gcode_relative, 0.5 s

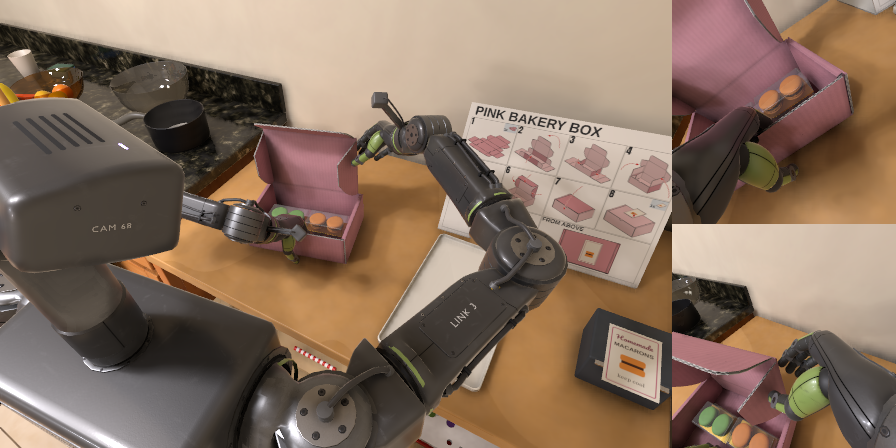R 623 -23 196, -13 69 -71, 98 19 1, 35, tips 15 23 124, 21 73 125, 4 71 125, -12 72 122, -29 73 110. L 451 64 17, 4 -11 -99, -100 -4 -4, 24, tips 15 -27 124, 21 -66 126, 4 -66 125, -13 -67 122, -28 -69 109. Base. Camera -79 -309 714, 64 33 -69, 40 -92 -7

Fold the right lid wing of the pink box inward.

T1 G91 G1 X-15.0 Y20.0 Z107.7 A-16.1 B-10.8 C-3.8 S50.3
T1 M100 (thumb) -0.2 1.8 -0.1
T1 M100 (index) -0.3 -3.7 0.5
T1 M100 (middle) 0.0 2.7 0.3
T1 M100 (ring) 0.0 1.4 -0.7
T1 M100 (little) 0.2 3.5 -0.6
T2 G91 G1 X-0.3 Y-0.1 Z0.2 A0.0 B0.0 C0.0 S32.5
